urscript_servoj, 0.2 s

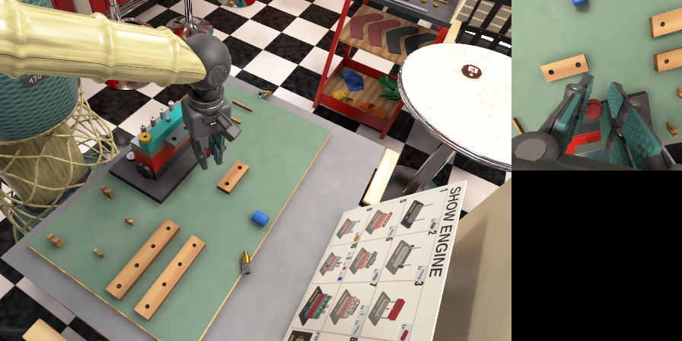R joints 128 15 57 104 124 64 98, 669 77 149, 1 0 -100, -47 -88 -1, 21. Torso joints 559. Base. Camera 970 -283 724, -27 54 -80, 82 56 10
servoj([2.2393, 0.2631, 0.9930, 1.8094, 2.1586, 1.1249, 1.7124])
rq_move(207)
set_torso([0.559])
set_base([0.000, 0.000, 0.0000])

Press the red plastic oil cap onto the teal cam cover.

servoj([2.2977, 0.2853, 1.0322, 1.8941, 2.1914, 1.1425, 1.7468])
rq_move(255)
